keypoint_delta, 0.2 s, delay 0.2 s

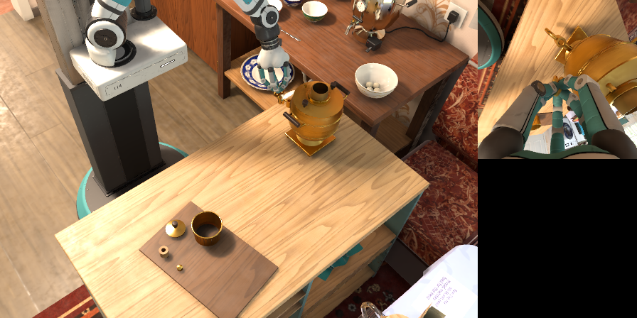R 157 1175 1196, 23 93 -29, 32 -36 -88, 4, tips 0 -8 147, 15 -5 145, 5 7 146, -7 11 146, -11 -5 146. Base. Camera 1373, 2 80 60, 100 -2 0

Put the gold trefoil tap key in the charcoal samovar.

R536510556504498493501501501t499511493i498500499m492489492r502487494l515508490 B500500500
